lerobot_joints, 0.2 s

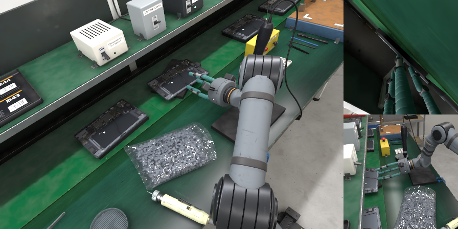R joints 18 44 62 98 95 79 -94, 677 -411 802, 97 -8 -22, -22 2 -97, 50. Torso joints 593. Camera 156 112 1419, 55 -39 -74, -69 -71 -13
{"j1.pos": 18.3, "j2.pos": 43.5, "j3.pos": 61.8, "j4.pos": 98.2, "j5.pos": 95.0, "j6.pos": 79.0, "j7.pos": -93.9, "grip.pos": 39, "t1.pos": 592.6}

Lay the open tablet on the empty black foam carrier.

{"j1.pos": 18.1, "j2.pos": 41.3, "j3.pos": 63.1, "j4.pos": 94.6, "j5.pos": 97.5, "j6.pos": 76.6, "j7.pos": -91.3, "grip.pos": 39, "t1.pos": 592.6}
